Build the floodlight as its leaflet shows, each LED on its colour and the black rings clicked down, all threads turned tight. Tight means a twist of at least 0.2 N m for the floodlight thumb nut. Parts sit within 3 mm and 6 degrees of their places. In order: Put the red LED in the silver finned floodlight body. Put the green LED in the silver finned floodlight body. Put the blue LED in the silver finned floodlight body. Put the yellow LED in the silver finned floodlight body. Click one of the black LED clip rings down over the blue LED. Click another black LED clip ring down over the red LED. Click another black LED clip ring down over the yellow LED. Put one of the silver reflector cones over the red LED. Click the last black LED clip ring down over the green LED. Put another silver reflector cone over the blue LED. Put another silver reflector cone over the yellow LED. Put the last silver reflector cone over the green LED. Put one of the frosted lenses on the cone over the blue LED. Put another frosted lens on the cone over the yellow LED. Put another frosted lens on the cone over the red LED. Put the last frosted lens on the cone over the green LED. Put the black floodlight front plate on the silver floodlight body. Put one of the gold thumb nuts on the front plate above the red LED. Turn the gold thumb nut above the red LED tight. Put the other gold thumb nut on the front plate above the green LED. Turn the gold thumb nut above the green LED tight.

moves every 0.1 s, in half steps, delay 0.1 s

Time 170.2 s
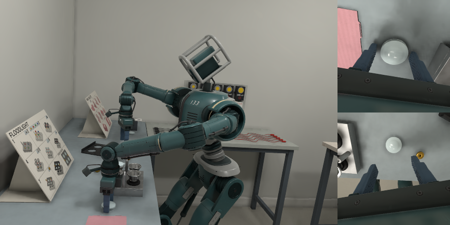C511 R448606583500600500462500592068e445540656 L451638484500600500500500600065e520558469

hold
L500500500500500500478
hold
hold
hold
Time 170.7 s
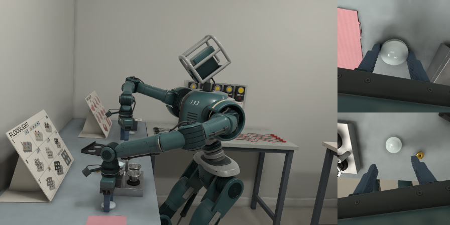C511 R448606583500600500462500592068e445540656 L451638484500600500500500600052e520558469

hold
hold
R500512500 L500488500500500500490
R498526499 L501474496
R499548497 L505460475
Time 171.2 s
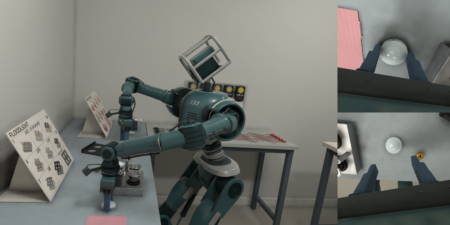C511 R448608583500600500462500592068e445540656 L451637484500600500500500600051e520557469

R499560494 L513452453501502503500
R498556496 L515438447
R499538497 L510432464
R500518500 L497446508
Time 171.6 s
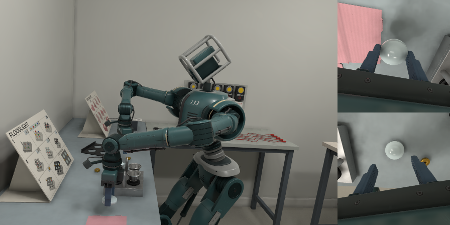C511 R447618582500600500462500592068e444545654 L453626475499600500501500600051e525553466

L487470547499500497500
L487492554e474488516
R500500500 L491502538499498497500e482494512
L496504517e491500506
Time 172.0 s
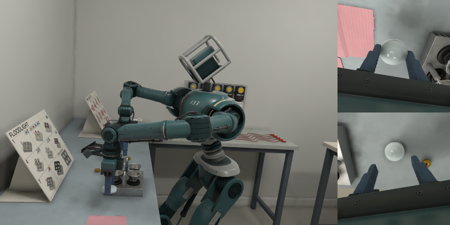C511 R447620582500600500461500592068e443547654 L451620482500600500501500600051e524549467

Le495496504
hold
hold
R499516502
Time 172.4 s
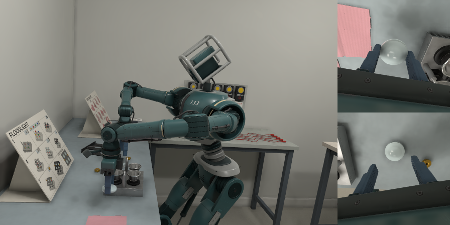C511 R448620582500600500461500592068e443547654 L451621484501600500500500600051e522549468

R499538502
R499568502
R499582502
R499570502e496528488
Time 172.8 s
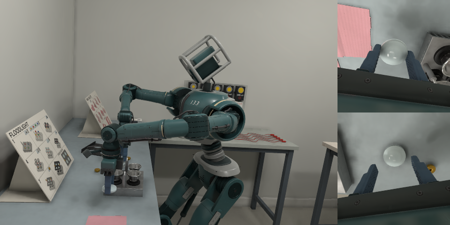C511 R447630582500600500461500592068e443550653 L451621484501600500500500600051e522549468

R499544502
R500520500
hold
R500500500
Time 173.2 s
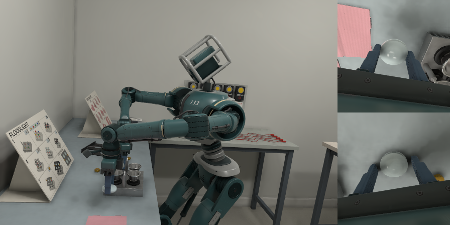C511 R447638582500600500461500592068e442555651 L451621484501600500500500600051e522549468

hold
R500498500500500500476
hold
R500500500
hold
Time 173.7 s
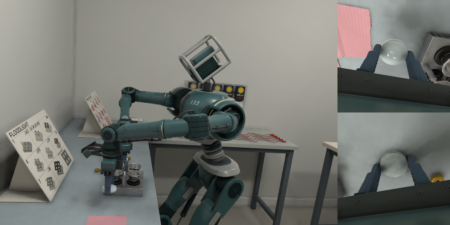C511 R447638582500600500461500592052e442555651 L451621484501600500500500600051e522549468

hold
hold
hold
R500500500500500500490
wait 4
R500486500 L506494502500504500500
R499470494500502500500 L513484502500510500500
R499446470500514500500 L526466501500518500500
R499432446500524500500 L536452500500526500500
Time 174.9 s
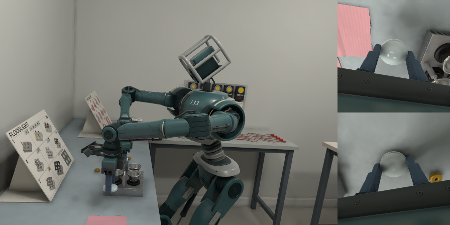C511 R447635582500600500462500592051e442554652 L452619484501600500503500600051e523548468

R500420430500532500500 L546444500500532500500
R499416424500534500500 L548440501500534500500
R500420415500536500500 L547440503500532500500
R501432406500538500500 L542446502500530500500
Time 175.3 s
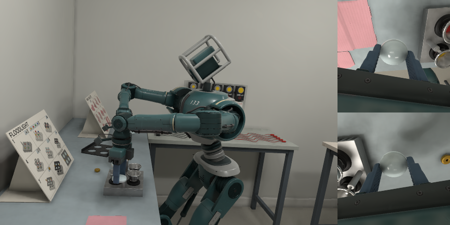C511 R447619569500600500482500598051e442547641 L461608484500600500524500597051e532543464

R502452397500538500500 L532462500501522498500
R505470390498540499500e520486397 L520476499501514498500
R508488386498540499500 L507490500
R510500386500538500500
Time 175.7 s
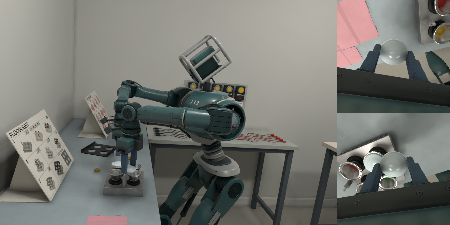C511 R447608548500600500510500599051e445543622 L467600484500600500540500592051e539541462

R511510391500536500500 L500500500
R509516399499534502500
R505514426499526502500
R503512453499516502500
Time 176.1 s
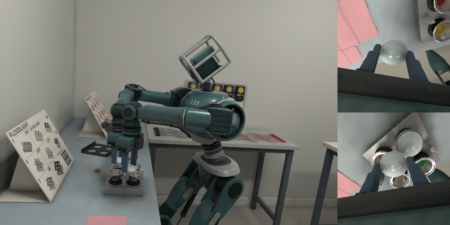C511 R449609525501600500536499593051e453545599 L468599484501600500541500591051e539541462

R499506480
hold
hold
R500500500500500500500
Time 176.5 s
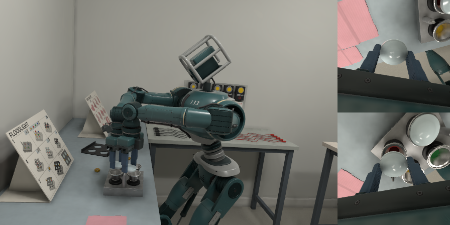C511 R450611519500600500543500590051e457547593 L468599484500600500540500591051e539541462

R500502500
R498510503
R495520507
R497526505
R499524502
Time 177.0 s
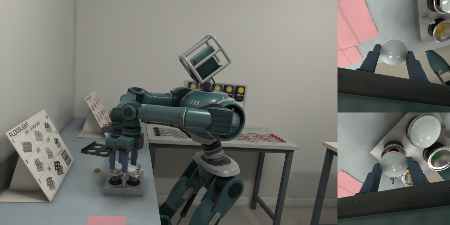C511 R449613519500600500543500590051e457548593 L468599484500600500540500591051e539541462

R500516500
hold
hold
hold
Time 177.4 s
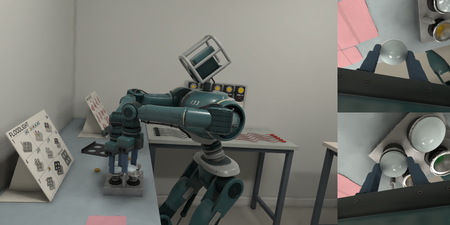C511 R449616520500600500543500590051e456550593 L468599484501600500540500591051e539541462

R500506500
R500514500
R500514500
hold
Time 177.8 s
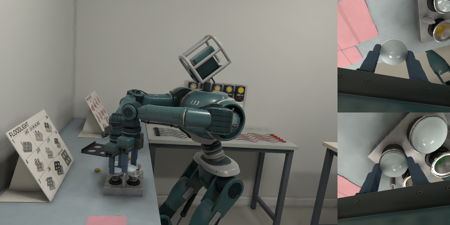C511 R449618520500600500543500590051e456551593 L468599484501600500540500591051e539541462

hold
R500502500500500500510
R500502500500500500508
hold
hold
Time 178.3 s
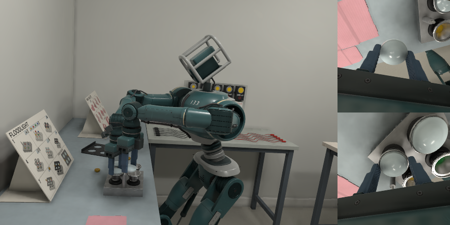C511 R449618520500600500543500590059e457551593 L468599484500600500540500591051e539541462

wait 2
R500488500 L499504512500496500500
R499474504500500500509 L501510527500492500500
R493464532500504500500 L504518554500484500500
R487466564500510500500 L507526575500474500500
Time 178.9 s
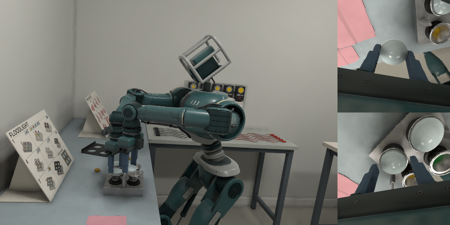C511 R449615520500600500543500590068e456550594 L468601488500600500537500593051e538541462

R481472591498514499500 L507530592500468500500
R479482605498514499500 L509530601501466498500
R479488612501516498500 L508530598501466498500e451494525
R480490615501516498500 L506528587500470500500
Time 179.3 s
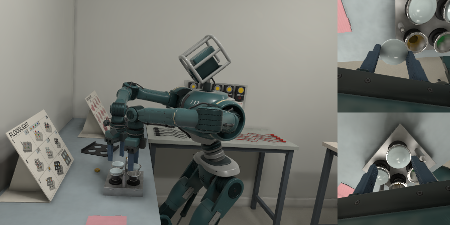C511 R445610540500600499551501586068e448544611 L469607508500600500515500599051e531541464

R481492616501516498500 L501524562500478500500
R481494616501516498500 L500518539500486500500
R482496614501514498500 L499508516
R482498614501514498500 L501502506500498500500
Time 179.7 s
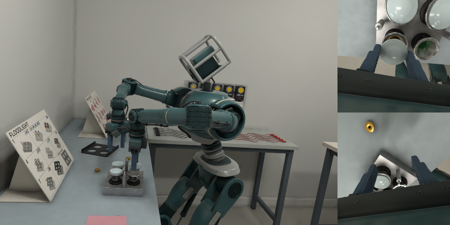C511 R442608563501600499561501579068e443540635 L469611519500600500501500600051e523541469

R486500616501514498500e515494612 L500500500
R490504614501514498500
R492512614498512499500
R495518613498510499500
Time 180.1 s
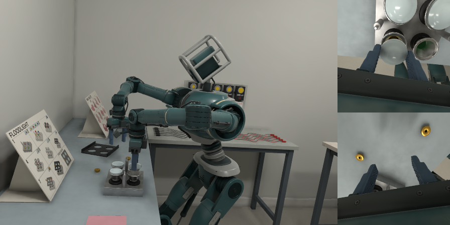C511 R439608587501600498568500573068e446540659 L469611519500600500500500600051e523541469

R501524612499508497500
R505528610498508496500
R505532610498506496500
R506532611498504496500
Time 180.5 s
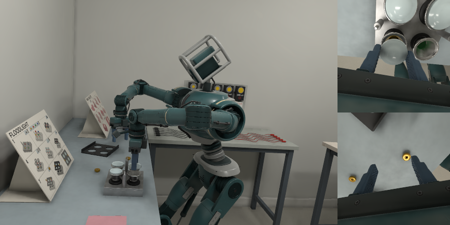C511 R440614611503600496573501568068e455545682 L469611519500600500500500600051e523541469

R503528612498504496500
R501522612497504498500
R498516613497504498500
R497510614499504497500
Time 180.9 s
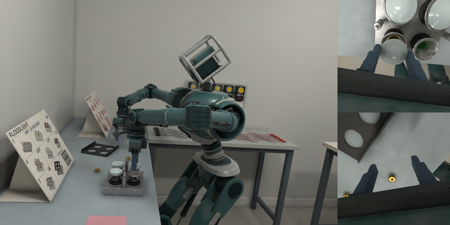C511 R440619634505600493575501567068e472553700 L469611519500600500500500600051e523541469

R496508616501504498500
R496506616
R498502615502502501500e582528529
R500500614e578532524
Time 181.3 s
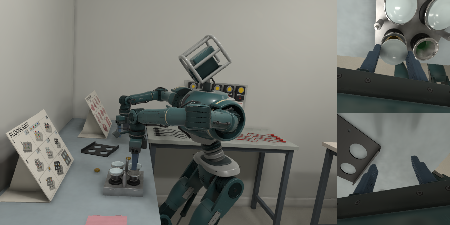C511 R440620658506600493576500565068e490558711 L469611519500600500500500600051e523541469

R500500614503500502500
R500502616505500503500
R502500618505500503500
R500498616505500503500
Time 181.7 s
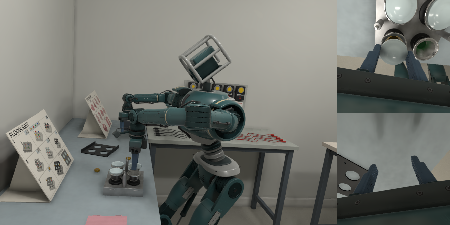C511 R440621682505600494576500564068e505564715 L469611519500600500500500600051e523541469

R500498616505500503500e537510503
R500500616505498503500e530514502
R500498616505498503500e522510500
R500498614505500503500e514502500
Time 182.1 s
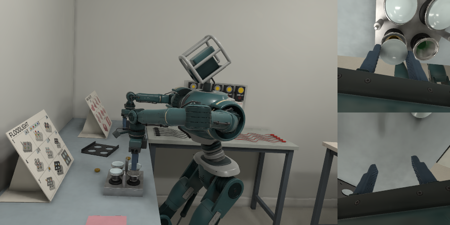C511 R441620707503600497576500565068e513566716 L469611519500600500500500600051e523541469

R499498608505500503500e507498500
R501500598505500503500e497498501
R500500575
R499500548
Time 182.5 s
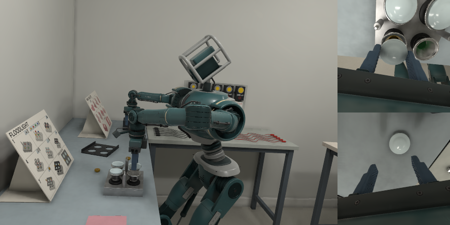C511 R441620729501600499576500565068e514566716 L469611519500600500500500600051e523541469

R498500520502500501500
R498498506
hold
hold
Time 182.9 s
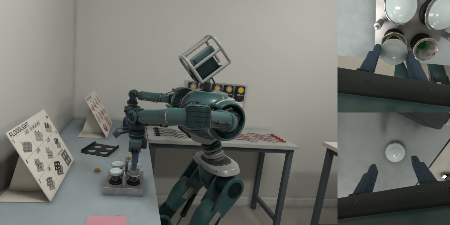C511 R441620733500600500576500565068e513565716 L469611519500600500500500600051e523541469

L500510500
L500520500
L500524500
L500522500
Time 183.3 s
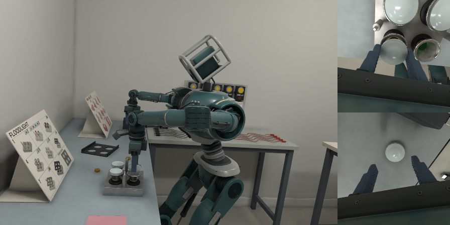C511 R441620733500600500576500565068e513565716 L469614519500600500500500600051e523542469

L500514500
hold
hold
hold
L500508500
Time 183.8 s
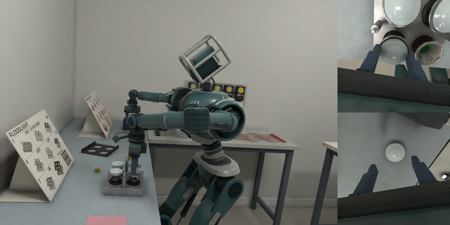C511 R441620733500600500576500565068e513565716 L469616519500600500500500600051e522543469

L500514500
L500514500
hold
hold
L500498500
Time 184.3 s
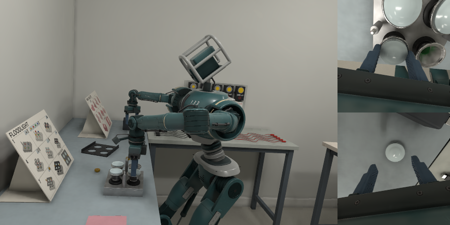C511 R441620733500600500576500565068e513565716 L469618519500600499500501600051e522544469

L502496501
L502500501
L500504500
L500506500
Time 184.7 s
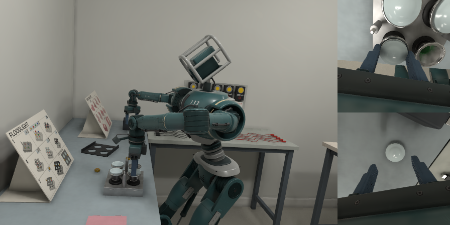C511 R441620733500600500576500565068e513565716 L470618519500600500500500600051e522544469

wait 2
L500500500
L499496502
L499500502
L502504501
hold
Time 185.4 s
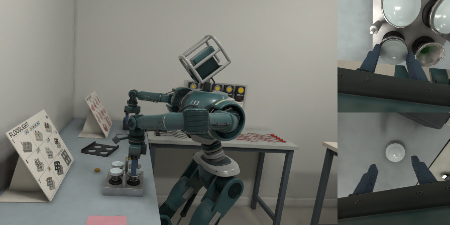C511 R441620733500600500576500565068e513565716 L469618520500600500500500600051e522544469

hold
L500504500
hold
L500502500
L500494500
L500488500
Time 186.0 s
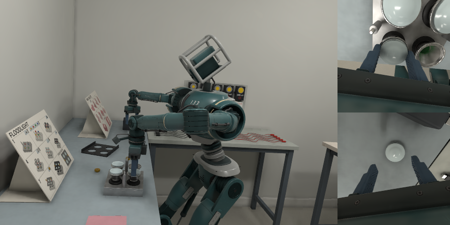C511 R441620733500600500576500565068e513565716 L470618520500600500500500600051e522544469

L500488500
hold
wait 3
L500498500
hold
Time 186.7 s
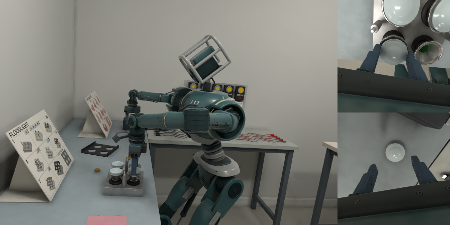C511 R441620733500600500576500565068e513565716 L469616520500600500500500600051e522544469

hold
hold
L500510500
L500518500
hold
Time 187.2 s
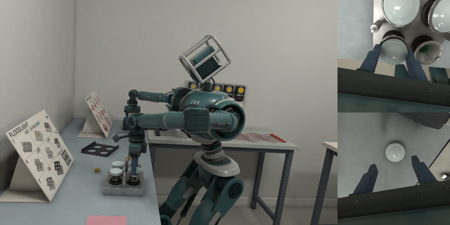C511 R441620733500600500576500565068e513565716 L469617520500600500500500600051e522544469

L500504500
hold
hold
L502494501
L502488501
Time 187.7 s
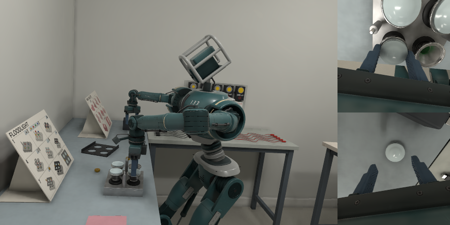C511 R441620733500600500576500565068e513565716 L470618520500600500500500600051e522545469

L500488500
hold
hold
hold
hold
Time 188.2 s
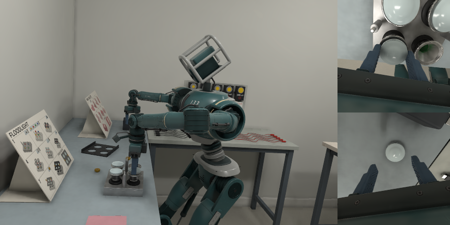C511 R441620733500600500576500565068e513565716 L470616520500600500500500600051e522544469

L500498500
hold
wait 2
L500510500
L500516500
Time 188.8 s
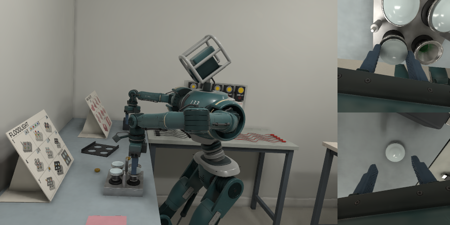C511 R441620733500600500576500565068e513565716 L470616520500600500500500600051e522544469

L500514500
hold
hold
L502502501501500498510
L502502501501500498509
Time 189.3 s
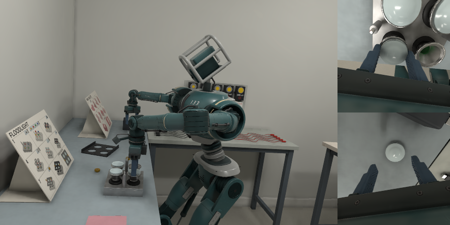C511 R441620733500600500576500565068e513565716 L470618520500600499500501600051e522545469

hold
L500502500
hold
hold
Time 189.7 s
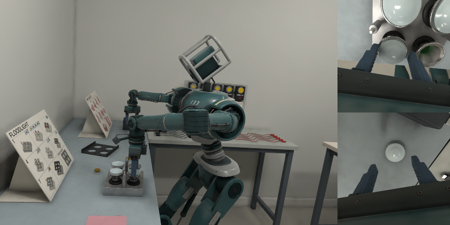C511 R441620733500600500576500565068e513565716 L470618520501600500500500600060e522545469

R500512500
R503524499
R506546499
R506560499e503508499
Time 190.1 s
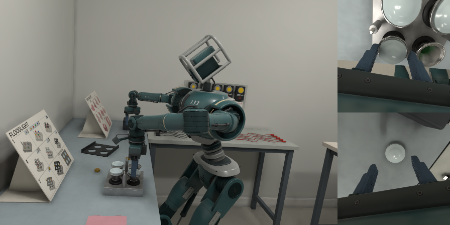C511 R441622733500600500576500565068e513565716 L470618520501600500500500600060e522545469

R503564499e498512499 Le500494500
R500556500
R500542500
R500526500
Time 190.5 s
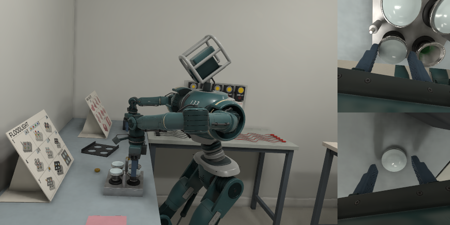C511 R442635733500600500576500565068e513567716 L470618520501600500500500600060e521544469

R500512500
R500504500
hold
hold
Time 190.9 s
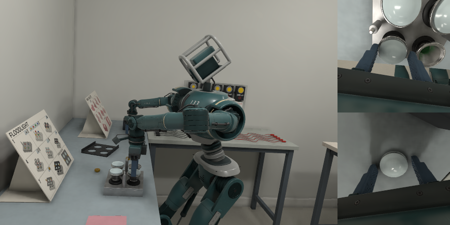C511 R442638733500600500576500565068e513567716 L470618520501600500500500600060e521544469

R500498500500500500476
hold
hold
hold
hold
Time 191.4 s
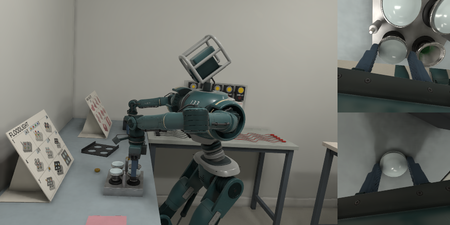C511 R442638733500600500576500565051e513567716 L470618520501600500500500600060e521544469

hold
hold
R500500500500500500490
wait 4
R500486500 L500490500
R499472494500498500500 L498478499500500500482
R500468461503482502500 L486458485
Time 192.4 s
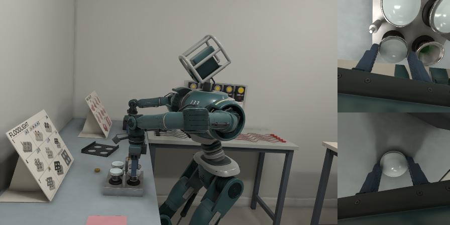C511 R442636733500600500576500565051e513567716 L470617520501600500500500600060e522544469

R502472423505464506500e533504501 L473446472502500501500
R504478399507450507500e532508500 L456442455502500501500
R505484387506444509500e527506499 L445446443
R503488383506444509500e517502500 L436458434499502502500
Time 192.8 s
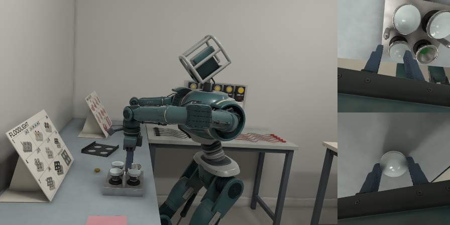C511 R442631716495600504555500583051e518567716 L463606513500600500500500600042e523540469

R504490381503444509500 L432472429
R505490380502444508500 L434480433
R505490380500442510500e490496500 L440486442500498500500
R505490380500442510500e478496500 L456490458
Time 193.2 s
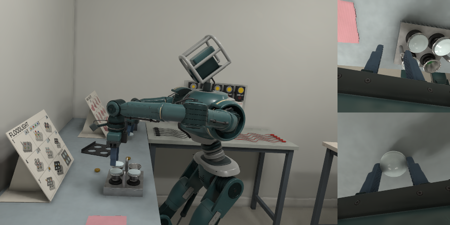C511 R443628692487599503518499598051e520566716 L450600499500600500501500600042e520540471

R504490381499444512500e471496500 L474494475
R506492378498444511500e460492499 L489496488
R506492378496444509500e449492497
R506490378497444508500e435484496
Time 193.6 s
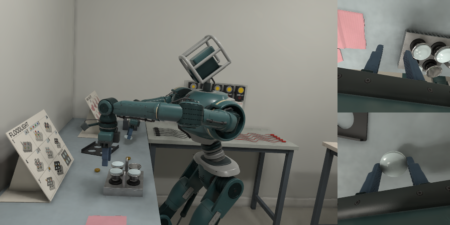C511 R444626666479598496477499597051e514565716 L445599494500600500500500600042e517540474

R508490379495444507500e423484488
R511490379495442507500
R509486378493442507500
R513490378494444505500
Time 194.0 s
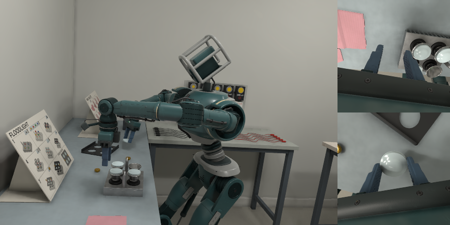C511 R445624641478596484439499579051e498562714 L445599494500600500500500600042e517540474

R513488378495444504500
R515488379496444502500
R517486380496444502500
R521484381497444501500e397458413
